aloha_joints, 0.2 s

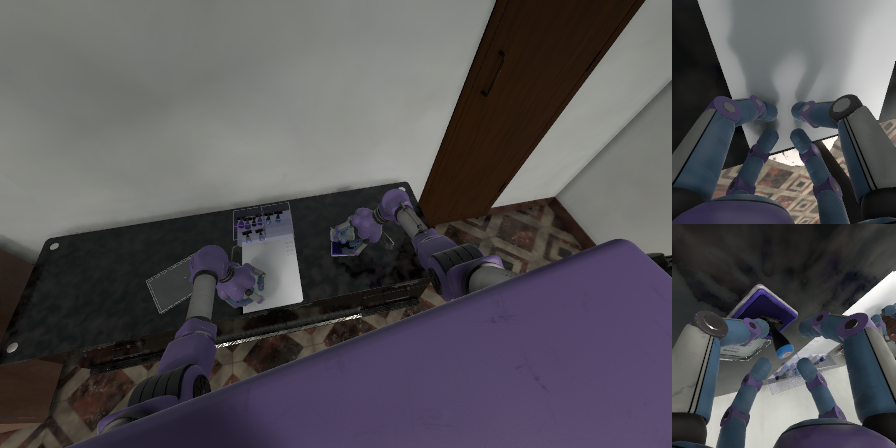R joints 25 12 37 76 -79 -81, 603 -245 65, 16 60 -79, 20 76 62, 56, tips 0 -38 179, 38 0 179, 0 38 179, -37 0 179. L joints 19 -5 49 35 -86 143, 529 131 21, -7 -25 -97, 50 -84 18, 30, tips 0 26 179, 24 0 178, 0 -24 178, -25 0 179. Camera 87 -24 998, 53 -19 -82, -33 -94 0
[0.328, -0.092, 0.863, 0.609, -1.499, 2.502, 0.15, 0.000, 0.026, 0.179, 0.024, 0.000, 0.178, 0.000, -0.024, 0.178, -0.025, 0.000, 0.179, 0.442, 0.207, 0.651, 1.335, -1.379, -1.421, 0.29, 0.000, -0.038, 0.179, 0.038, 0.000, 0.179, 0.000, 0.038, 0.179, -0.037, 0.000, 0.179]

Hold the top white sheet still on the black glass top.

[0.328, -0.092, 0.859, 0.609, -1.494, 2.499, 0.16, 0.000, 0.026, 0.178, 0.026, 0.000, 0.178, 0.000, -0.025, 0.179, -0.025, 0.000, 0.179, 0.441, 0.206, 0.652, 1.328, -1.375, -1.419, 0.29, 0.000, -0.038, 0.179, 0.038, 0.000, 0.179, 0.000, 0.038, 0.179, -0.038, 0.000, 0.179]
